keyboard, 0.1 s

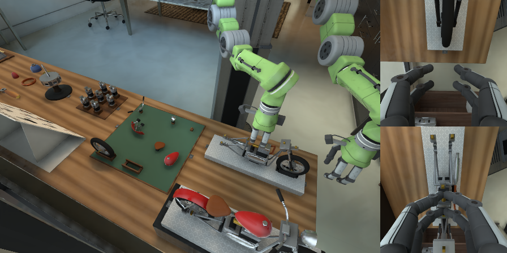R 257 547 421, 5 100 -5, 43 2 90, 0, tips 18 -6 146, 18 7 146, -18 6 144, -18 -7 144. L 483 556 309, 0 100 0, 43 0 90, 39, tips 19 27 147, 18 -28 146, -18 -27 147, -18 27 146. Base. Camera 689, 1 75 66, 100 -2 0

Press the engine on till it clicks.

R> a4 r9 s2 z23 thumb 0 -14 1 index 0 14 1 middle 0 13 1 ring 0 -13 1 L> f1 s1
